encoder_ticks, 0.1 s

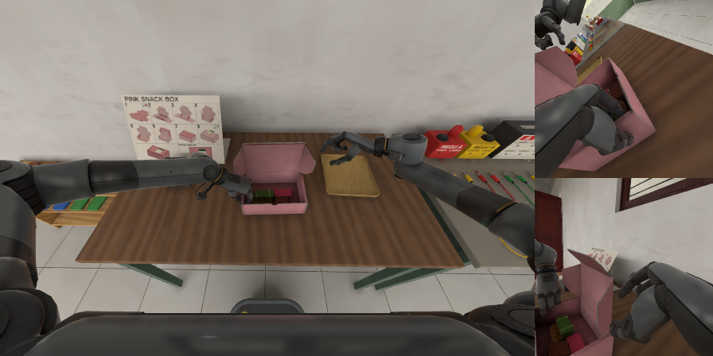R joints 28 70 -46 84 -21 46 116, 573 -213 989, -6 70 -71, 76 50 43, 23, tips 16 19 123, 26 74 125, 6 44 75, -13 41 67. L joints 61 63 -84 109 102 -34 -44, 489 90 833, 2 -4 -100, -5 100 -4, 0, tips 16 -36 124, 24 -57 123, 6 -46 61, -13 -42 57. Torso joints 679. Base. Head 0 52. Camera 121 -1 1427, 62 0 -78, 0 -100 0
2365,2849,1521,2998,1806,2574,3368,23,16,19,123,26,74,125,6,44,75,-13,41,67,2746,2764,1089,3293,3207,1665,1547,0,16,-36,124,24,-57,123,6,-46,61,-13,-42,57,679,0,0,2048,2048,2634

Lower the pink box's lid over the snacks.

2428,2756,1475,2834,1842,2702,3365,23,16,19,123,26,74,125,6,43,75,-13,41,66,2733,2747,1087,3266,3222,1660,1524,0,19,-52,119,24,-48,121,6,-44,64,-13,-41,57,678,0,0,2048,2048,2634
